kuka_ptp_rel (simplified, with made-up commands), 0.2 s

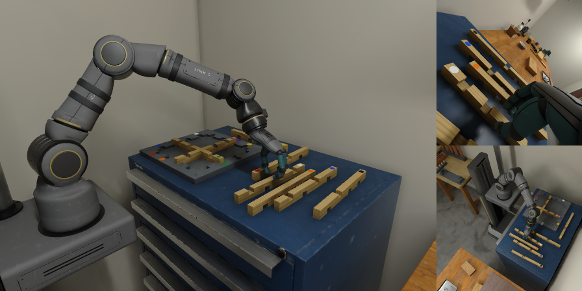R joints -2 33 -34 89 -22 51 80, 475 -283 39, 0 0 -100, -6 -100 0, 24, tips 13 21 104, 18 57 105, 3 57 105. Torso joints 575. Base. Camera -91 -718 390, 62 70 -36, 74 -67 -3

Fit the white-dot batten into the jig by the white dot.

PTP_REL {A1 0.09, A2 0.94, A3 0.11, A4 0.25, A5 0.11, A6 -0.98, A7 0.56}
GRIP(23.4)
